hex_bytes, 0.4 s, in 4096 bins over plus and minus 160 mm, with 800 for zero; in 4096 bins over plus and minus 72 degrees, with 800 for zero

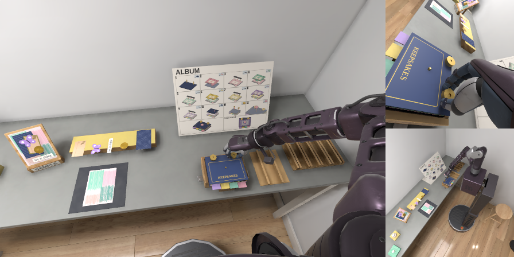R 156 646 340, 0 100 0, -97 0 24, 14, tips 10 26 104, 19 50 104, 6 55 106, -8 34 52, -18 33 47. Base. Camera 1575, 0 81 59, 100 0 0

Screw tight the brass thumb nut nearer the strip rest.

80C8157FE7FF808A76FFF81B8667A67FC7E67F47F87C27D38027FE7E57F98017E6800800800
